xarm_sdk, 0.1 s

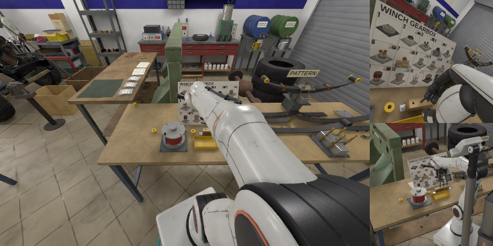R 449 -220 162, 5 -7 -100, 46 -88 8, 20, tips 21 46 176, 34 87 178, 9 88 178, -14 57 94, -30 55 84. Base. Camera 15 121 650, 66 -31 -68, -42 -91 0
arm.set_servo_cartesian([449.3, -219.8, 162.3, 175.3, -0.5, 27.7])
arm.set_gripper_position(128)
arm.move_thumb(21.3, 45.6, 176.5)
arm.move_index(33.9, 86.8, 178.3)
arm.move_middle(9.4, 87.9, 178.3)
arm.move_ring(-13.9, 56.7, 94.1)
arm.move_little(-30.3, 55.2, 84.3)
base.move(0.0, 0.0, 0.0)

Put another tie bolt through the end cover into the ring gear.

arm.set_servo_cartesian([440.2, -270.9, 157.0, 174.6, -0.4, 25.7])
arm.set_gripper_position(125)
arm.move_thumb(21.4, 45.5, 176.5)
arm.move_middle(9.4, 87.8, 178.3)
arm.move_ring(-14.0, 56.7, 94.0)
arm.move_little(-29.9, 55.2, 83.9)
